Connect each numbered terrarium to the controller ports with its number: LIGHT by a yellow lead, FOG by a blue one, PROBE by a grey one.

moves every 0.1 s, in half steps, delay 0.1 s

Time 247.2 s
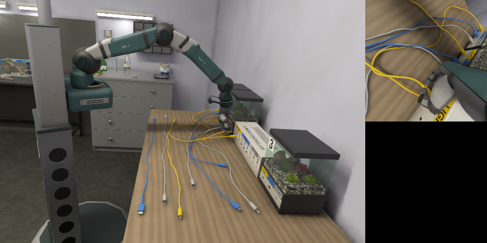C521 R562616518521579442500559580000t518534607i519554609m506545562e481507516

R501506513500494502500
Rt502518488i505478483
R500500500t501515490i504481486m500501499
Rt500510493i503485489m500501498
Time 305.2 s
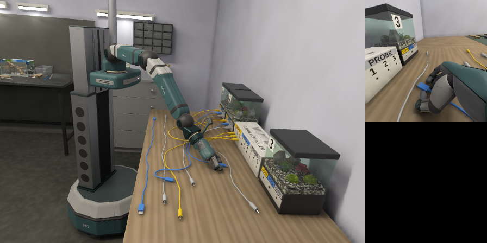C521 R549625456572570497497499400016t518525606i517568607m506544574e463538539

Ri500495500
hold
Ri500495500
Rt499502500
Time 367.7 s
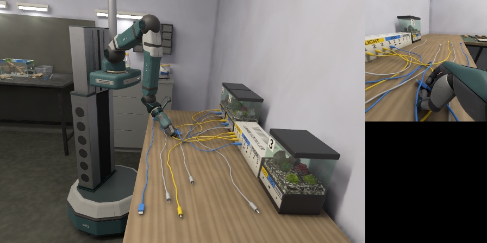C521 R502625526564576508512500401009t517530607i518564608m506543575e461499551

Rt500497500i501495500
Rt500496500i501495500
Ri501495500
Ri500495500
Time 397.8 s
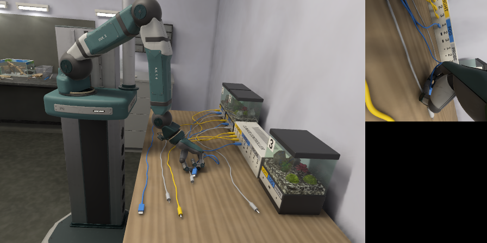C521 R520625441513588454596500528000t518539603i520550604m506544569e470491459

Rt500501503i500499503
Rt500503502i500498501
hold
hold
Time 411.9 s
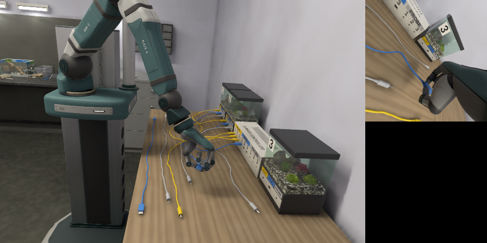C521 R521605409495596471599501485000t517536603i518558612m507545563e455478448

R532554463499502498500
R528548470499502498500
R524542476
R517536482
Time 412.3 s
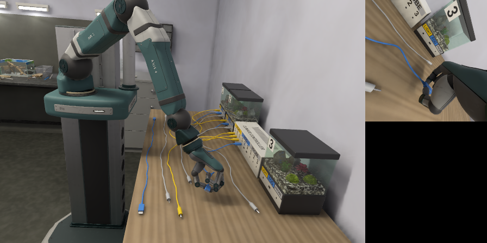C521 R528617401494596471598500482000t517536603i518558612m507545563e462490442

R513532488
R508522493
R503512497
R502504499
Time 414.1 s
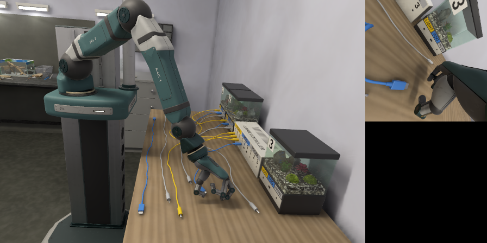C521 R532619398495595469599500484027t516517607i516575607m507543571e464494440

R499494509471470501500m500500502
R499502509469470501500
R499504509475476501500i500499500
R499502504483484499500
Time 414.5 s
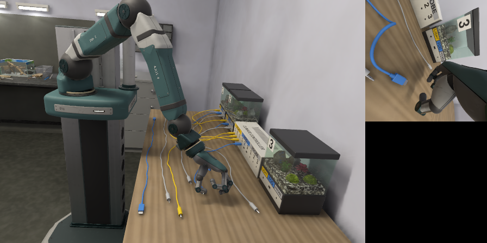C521 R532617399502588453600499502021t516522606i517572607m507543574e464492442

R499502503491492499500
hold
hold
R500500500500500500500
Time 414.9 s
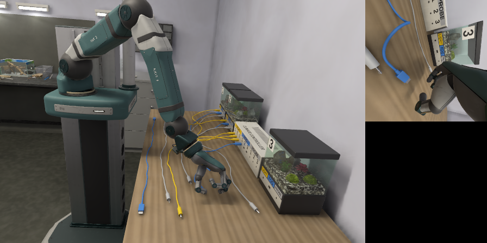C521 R532617400507582444599500512020t516522606i517572608m507543574e465493443

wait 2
R492498513496498495500t500502499i500498499
R482496531491496486500t501509498i501491497m500500498
R473496553484492476500t501504499i501496499m500500499
R468494565480490471500t501511497i501490497m500500497
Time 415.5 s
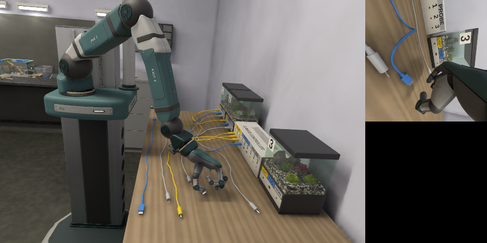C521 R530616404514579441599493514013t517527605i517567606m507543574e465492444

R471494555483490474500t500499501i500499501m500500501
R478496538488494481500t500497502i499503502
R488500521493496490500t500494502
hold
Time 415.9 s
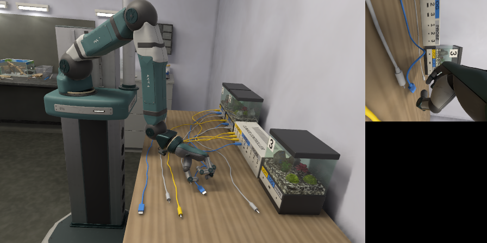C521 R525615414530569434595479521012t517528606i518566607m507543574e468495446

hold
hold
R499504498508504500500t500499500i500501500
R501508496517508501500
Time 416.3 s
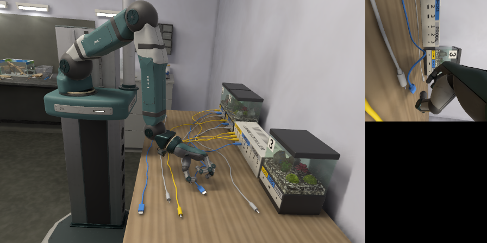C521 R525615414531568434595478522015t517526606i517568608m507543574e469495446

R502516493523512501500
R502524493523514501500
R501530496517510501500
R499530498
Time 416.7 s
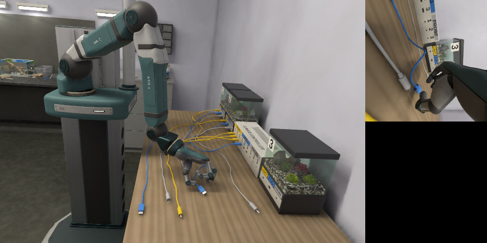C521 R525619413525578443597476510016t517525606i517569608m507543574e468496445

R500522500
R500512500
R500506500
hold
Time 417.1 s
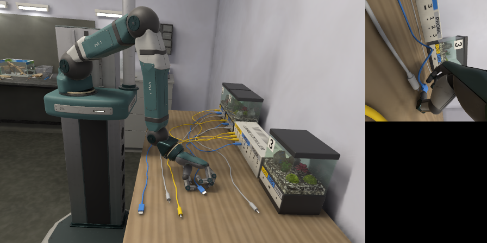C521 R525623413524579444597476509016t517525606i517569608m507543574e470499444

hold
Rt501504501i500495500
hold
Ri501495500
Rt501502500i500495500
Rt501502500i500495500
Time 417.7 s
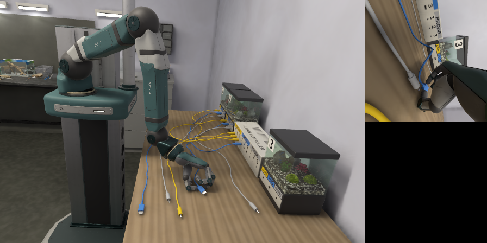C521 R525624413524579444597477508010t516529606i518564608m507543574e470499444

Ri500495500
Rt501503501i500499500
Rt502503499i501496498
Rt502512494i502488492m500500497
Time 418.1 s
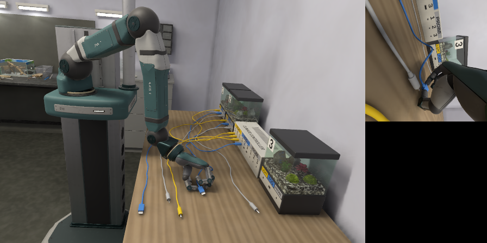C521 R525624413524579444597477509006t516531606i518560608m507543574e470500444

Rt503520489i504480486
Rt503520489i505480486m500500497
Rt502518491i504481489m500500497
Rt502513494i503484492m500500497
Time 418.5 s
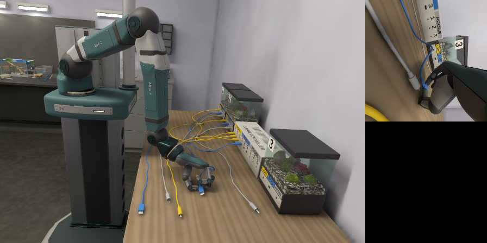C521 R525624413524579444597477509004t517533605i518560608m507543571e470500444

Rt502512494i503485492m500500497
Rt502515492i504483489m500500497
R500500500t502518489i504480486m500500497
R500496500t503520488i505479485m500500497
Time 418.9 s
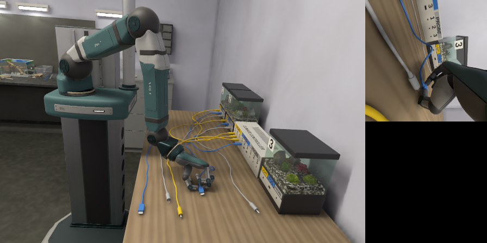C521 R525624413524579444597476509004t517533606i518559609m507543567e470500444

R500490500m500500497
R496478499t502516491i503482488m500500497
R489468499t501512493i503486491m500500497
R480462498500502500500t500510494i502488492m500501498
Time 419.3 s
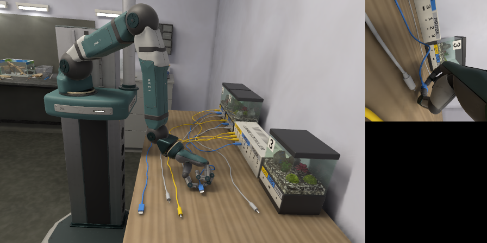C521 R525620413524579444597477509004t518533607i519559609m507543564e469497445

R474462498500504500500i502488493
R477470499m500502500
R483480499
R489488497
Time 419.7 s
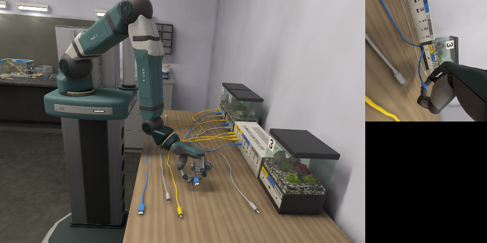C521 R520613413523579444597476507004t518533607i518559609m507545562e465490446

hold
hold
hold
R492500500498498507500
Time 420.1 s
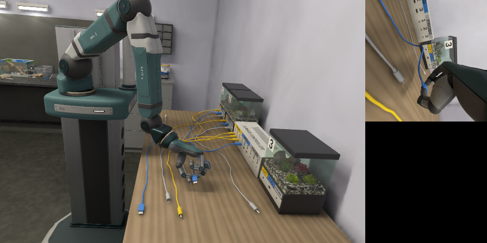C521 R519612413523579443597477507005t518533607i518559609m507545562e463489446

R484498501493492519500
R471496501489484533500
R460496500487478544500
R452498500487474550500t499511494i503487492
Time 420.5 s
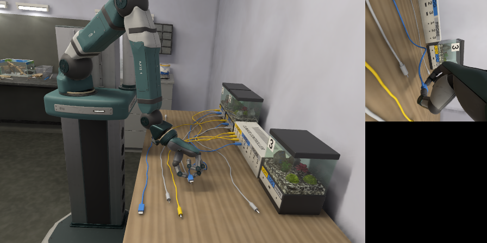C521 R514612413514579440599494515005t518533607i518559609m507545562e461485447

R448498502490470554500t499514492i503485490
R448496502492466553500t500516490i503483488
R448496502493462550500t502518489i501481486
R454498508494458546500t503520487i502479484
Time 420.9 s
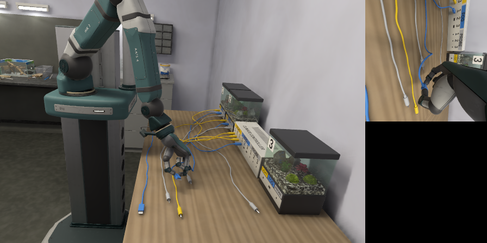C521 R503612413499576435587533537004t516533606i520559609m507545562e454478449

R466500519494454540500t504522486i504477482
R479500534491448532500t504522485
R489502543489444524500t503521486i504478483
R497504549488442521500t503517489i504481487m500500499
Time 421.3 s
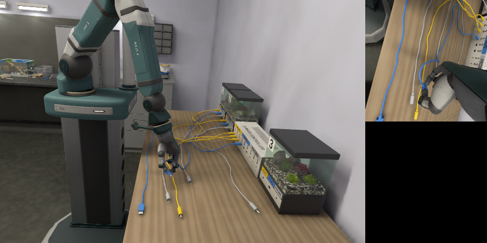C521 R497611418504571430557556560004t517533607i519559609m507545562e452475452

R503506549489442518500t502513492i503485490m500500498
R520506544489444518500t501511493i502487491m500500499
R537506537491446518500t502516491i504483490
R556510531492450515500t502519489i504481488m500500501
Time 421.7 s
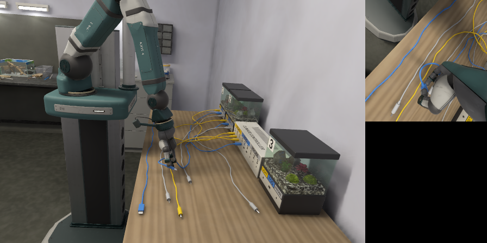C521 R500612428525567430520568571005t517533607i518559609m507545561e454474456

R567514527494454514500t503521487i505479486
R574514521497460516500t503523485i505477484
R572516515499466517500t504526483i506475482m500500501
R571516511502472520500
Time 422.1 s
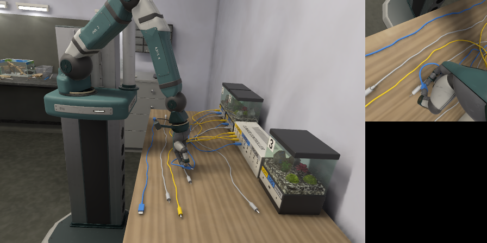C521 R514615433539568438488571570005t518533607i518559609m507546562e461479459

R568514508505476523500i506475481
R564512505506480525500t503526482
R558514503506484525500
R549512501508490525500
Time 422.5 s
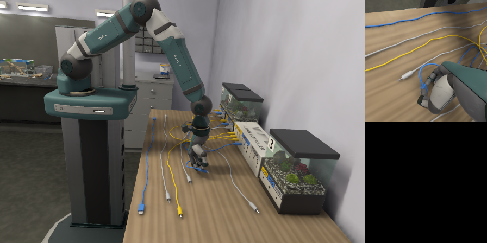C521 R528619435536577446464564568005t518532608i518558609m507546563e469489460

R540510502507492523500
R528508502505494517500
R517506501504498511500
R508502500502500506500t503525483i506476482
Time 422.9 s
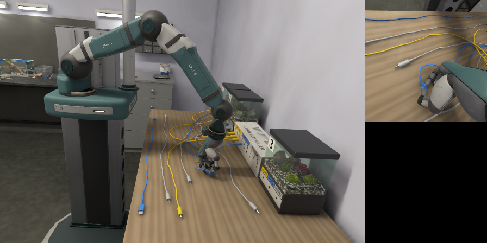C521 R536621436526583451451555568005t518532608i518558609m507546563e476500460

Rt503522486i505479485
Rt503521487i505480486
Ri505479486
hold
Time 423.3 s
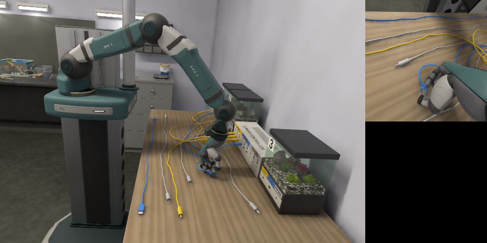C521 R536621436524584452450554568005t518532608i518558609m507546563e477502459

Rt502517490i504483490m500500499
Rt501515491i503486491
Rt501510494i502491494m500499502
Rt500501497i500502497m500498507
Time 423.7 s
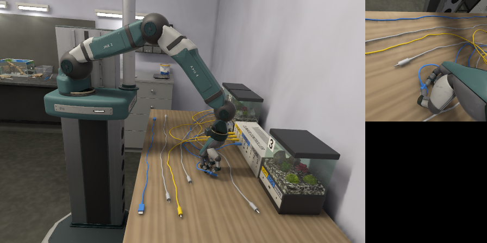C521 R536621436525584452451554568005t518532608i518558609m507545562e477502459

Rt499494499i499510498m499500508
Rt499491501i499511499m499499509
R500494500t499491502i499511500m500500506
R498484501t499496500i499505500m500499504
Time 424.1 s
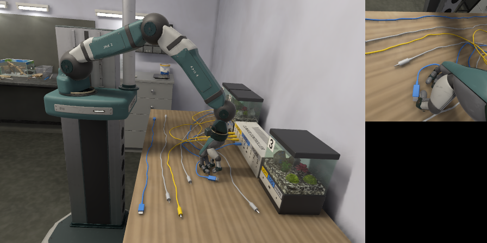C521 R536621436525584452451554568014t517526607i517567607m506544571e477502459

R496472501t500500499i500501500m500500502
R492460500i500499500
R483452499
R476448497500502500500
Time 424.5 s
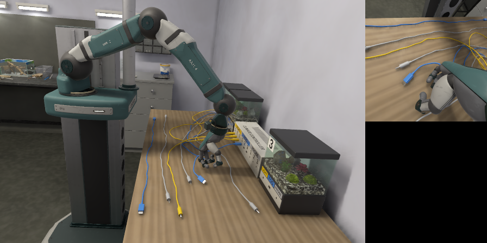C521 R535614436525584452451554568017t517524607i517570607m506544574e475498460

R474458498
R479472500501502502500
R488486502
R496494499
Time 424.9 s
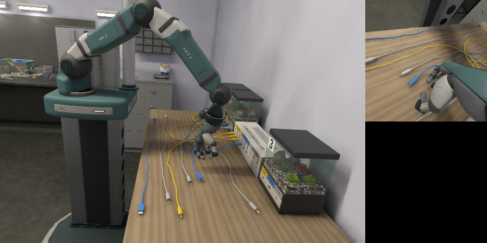C521 R530607435524584452451554569017t517525607i517570607m506544574e470490460

hold
hold
hold
hold
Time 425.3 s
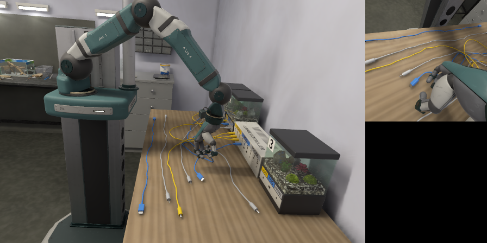C521 R530606435523584452451553569017t517525607i517570607m506544574e470489460

hold
hold
R498502501498506494500t500501499i500498499
R498504501497514490500t500505498i501495498m500500498
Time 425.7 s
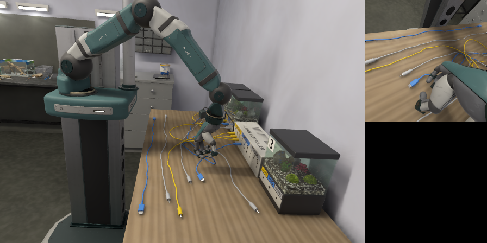C521 R530606435524584451452554569017t517525607i517570607m506544574e470490460

R496506501495526483500t500502499i500498499m500500499
R494510500492538475500t500506499i501495499m500500498
R494510500492544469500t500498501i500502502m500500501
R494512500496548466500
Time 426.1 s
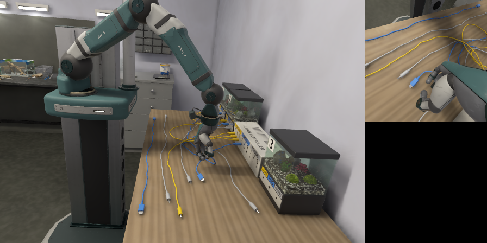C521 R529608435524578442477562575011t517529605i518565606m506544572e468486461

R496512499497548465500i499503501m500500502
R496512499501548464500
R496510499503548463500
R496510499505546463500
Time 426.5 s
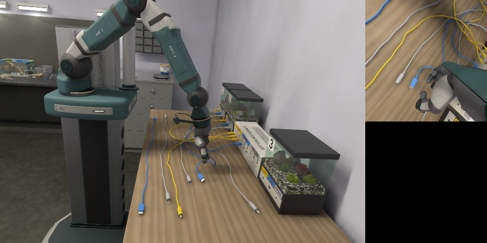C521 R528610434521572434521563575015t517526606i517568608m506543574e465483461

R496510499509544462500
R496510499511544461500
R495510497513542460500
R493510498515542460500
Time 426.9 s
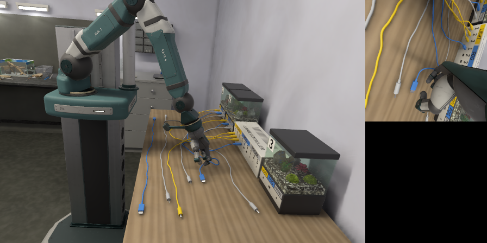C521 R527613434518571432560546565015t517526606i517568607m506543574e463482461

R493510498516540459500
R495510497518538459500
R495510497519534460500
R494510495518530463500
